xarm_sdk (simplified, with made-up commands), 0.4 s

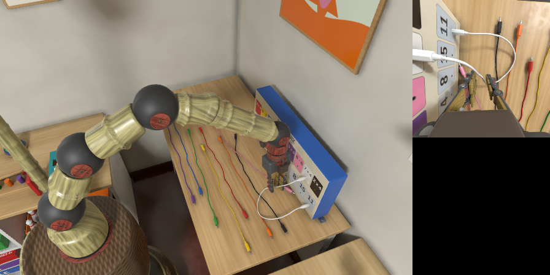R 722 -156 65, 6 -9 -99, -100 3 -6, 24. Camera 242 -584 989, 29 62 -72, 88 -48 -6
arm.set_servo_cartesian([722.1, -156.1, 65.3, -176.6, -5.1, -92.1])
arm.set_gripper_position(157)

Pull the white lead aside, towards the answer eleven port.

arm.set_servo_cartesian([720.2, -159.4, 69.2, -177.0, -5.1, -92.1])
